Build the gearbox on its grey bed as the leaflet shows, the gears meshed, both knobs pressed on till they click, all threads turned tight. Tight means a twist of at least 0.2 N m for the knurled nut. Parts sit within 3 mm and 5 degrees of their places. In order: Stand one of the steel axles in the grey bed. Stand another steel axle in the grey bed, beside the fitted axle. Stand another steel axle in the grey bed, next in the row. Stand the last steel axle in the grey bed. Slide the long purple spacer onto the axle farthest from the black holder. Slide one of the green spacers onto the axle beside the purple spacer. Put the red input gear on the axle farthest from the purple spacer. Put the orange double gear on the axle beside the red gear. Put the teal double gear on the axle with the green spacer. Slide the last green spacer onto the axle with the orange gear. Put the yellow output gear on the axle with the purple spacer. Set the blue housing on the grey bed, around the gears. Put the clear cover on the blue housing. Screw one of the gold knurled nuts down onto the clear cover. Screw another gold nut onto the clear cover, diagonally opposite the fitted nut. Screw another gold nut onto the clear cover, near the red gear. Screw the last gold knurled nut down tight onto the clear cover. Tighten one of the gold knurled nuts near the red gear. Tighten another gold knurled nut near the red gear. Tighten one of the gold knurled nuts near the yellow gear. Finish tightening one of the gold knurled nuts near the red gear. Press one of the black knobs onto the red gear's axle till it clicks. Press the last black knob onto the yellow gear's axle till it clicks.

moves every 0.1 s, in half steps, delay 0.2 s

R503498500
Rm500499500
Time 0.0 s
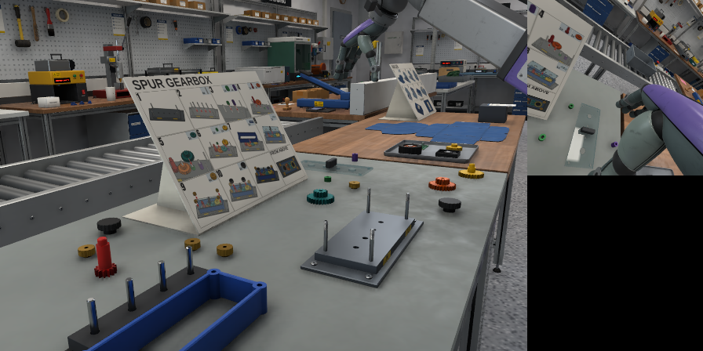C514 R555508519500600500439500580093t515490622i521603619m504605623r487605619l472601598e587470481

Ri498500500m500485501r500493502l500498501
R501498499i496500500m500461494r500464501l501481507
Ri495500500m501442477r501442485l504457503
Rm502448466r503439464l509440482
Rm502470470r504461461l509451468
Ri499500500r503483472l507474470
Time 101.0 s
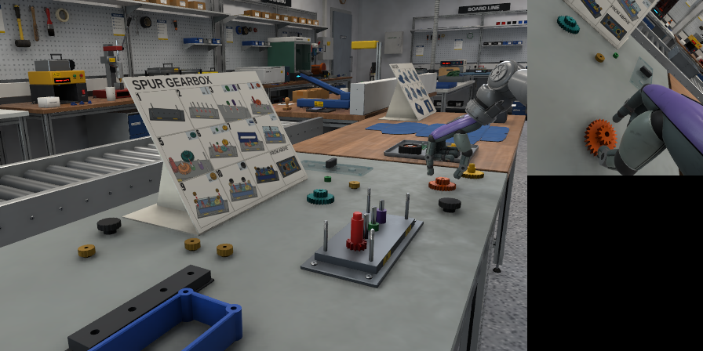C514 R601562489500600500416500554022t515519622i515576623m507536586r492531578l482532570e630516453

R501502499t500504500
Rt500504500i500498500
Ri500498500
Rt500504500
Rt500504500
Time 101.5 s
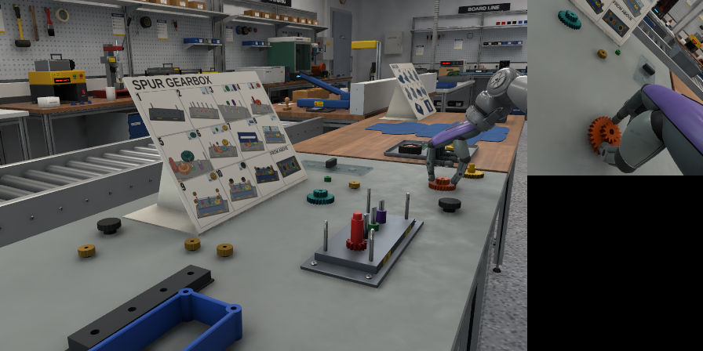C514 R601564489500600500416500554014t515525622i515572623m507536586r492531578l482532570e630518453

Rt500504500
Rt499500500
Rt500501499i500502500
Rt500506498i500496500m500499499r500500498l501500499
Rt501512497i501490499m500498496r500499496l501499497
Rt501515496i502487498l502499496
Rt501511497i502490498m500498496r500499496l502499496
Rt500507498i501493499m500498496r500499496l502500496
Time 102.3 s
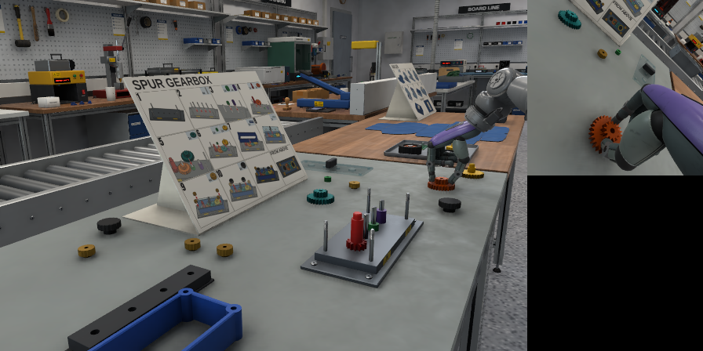C514 R600564489500600500416500554008t515530621i515570623m507535584r492531576l482531568e630518453

Rt500504499i500495499m500498496r500499496l501499496
Rm500499496r500499496
Rm500499496r500499496l500500498
Rr500499496
R500494497m500500497r500500496l500501499
R496472493
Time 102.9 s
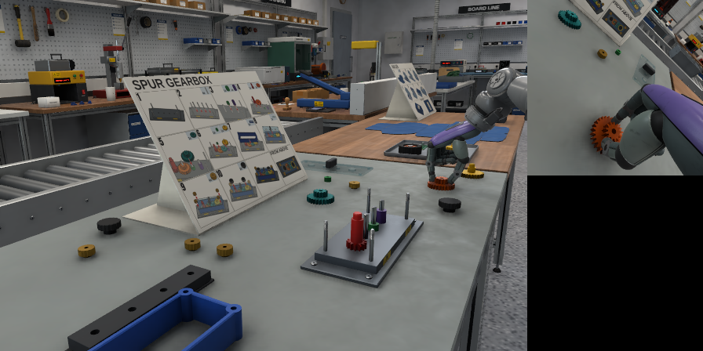C514 R600564489500600500416500554005t515531621i515570623m507533578r492529571l483530562e630518453

R488450483
R473438461
R456438439
R444446425t501506498m500500499r500500497l501500500
R441458423t501507498i501493499m500500498l501500499
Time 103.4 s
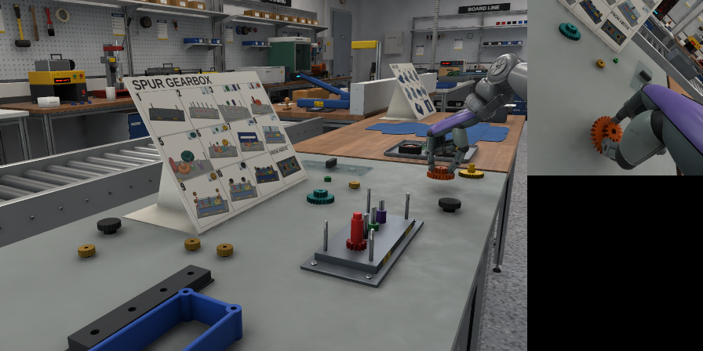C514 R598556486500600500416500554006t515531621i515570622m507533575r492529568l483531560e627511449

R440466421t501509497i501491499m500500497r500500496
R439470418t501510497i501489499m500500497l500500499
R437474416t501512496i501488498m500500497r499500497l500500499
R438478417t501513496i502486497
R437482416
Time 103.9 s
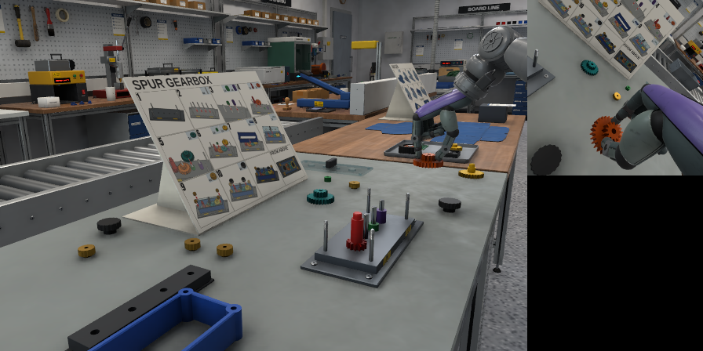C514 R581545465501600500416500555005t516531621i515570623m507533572r492529566l483531558e614502430

R438484417r500500498
R438486417
R438488417
R437492416
R437496416
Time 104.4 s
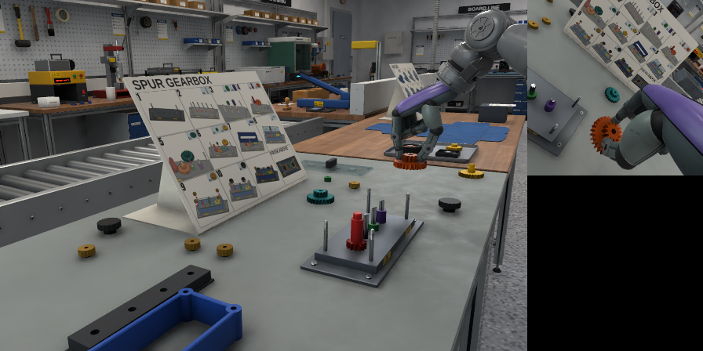C514 R564540442501600500416500555005t515531621i516569623m507533570r492529564l483531557e601499410

R437498416
R437502416
R441510423
R447518431
R464524450
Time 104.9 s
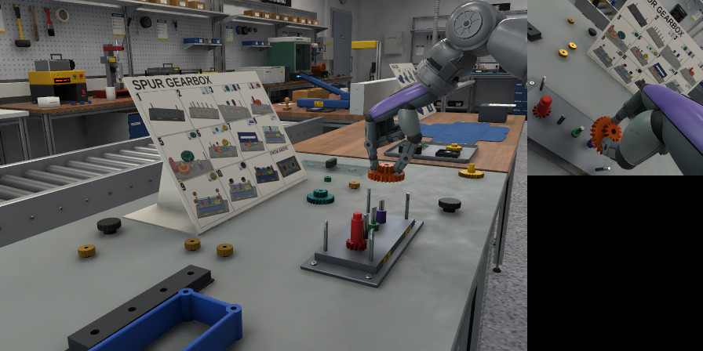C514 R547540420501600500416501555005t515531621i516569623m507533570r492529564l483531557e587499390

R482524472
R494516489
hold
hold
hold
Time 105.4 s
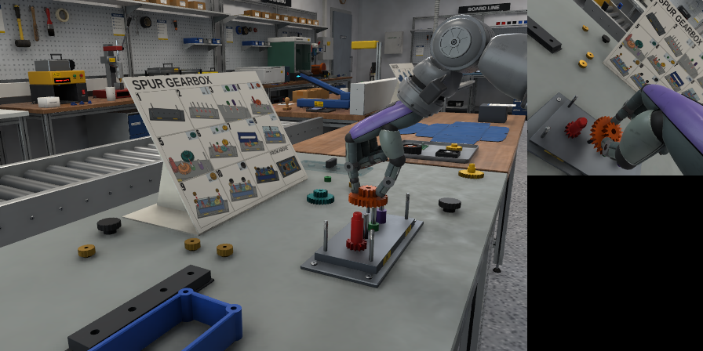C514 R538546408501600500416501555005t515531621i516569623m507533570r492529564l483531557e580504381

hold
hold
R503500503
Rt502513496i501488498l501500500
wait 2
R503500500500498500500
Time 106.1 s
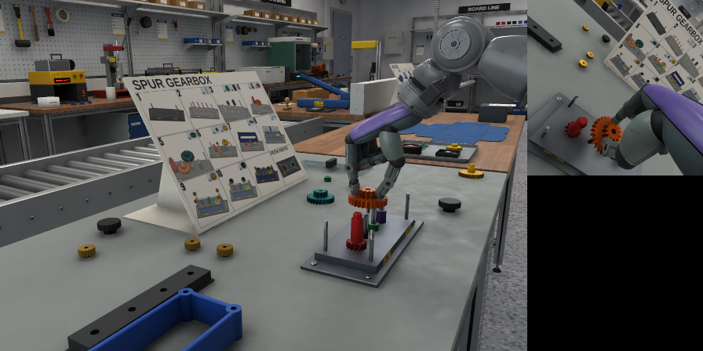C514 R538546409500600500416500554005t516532621i516569623m507533570r492529564l483531557e581504381

R501504499500496500500
R501506499500494500500
R501506499500494500500
R501508499500494500500
R501508499500494500500
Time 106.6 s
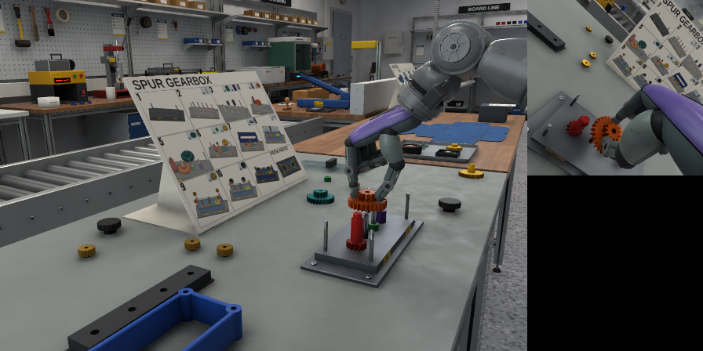C514 R538547408501600500414501552004t516532621i515570623m507533570r492529564l483531556e581505381

R500508500500494500500
R501508501
R503506500
R503504500
R503504500
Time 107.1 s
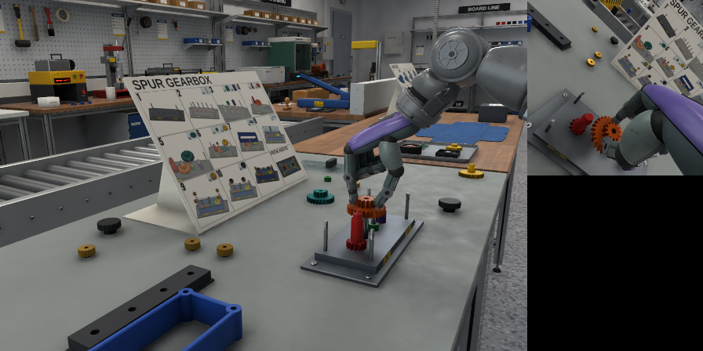C514 R538550408501600500412501548004t516532621i515570623m507533570r492529564l483531556e581507382

hold
R503504500
R500508500
R500510500
R503510500
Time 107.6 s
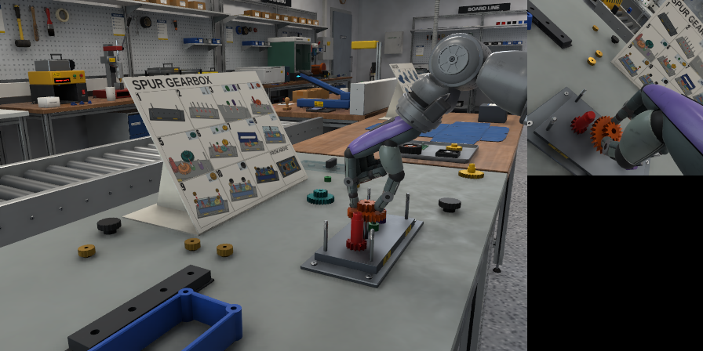C514 R538551408501600500412501548004t516532621i515570623m507533570r492529564l483531556e581508382

R503510500
R503510500
R503508500
R503508500
R501510501
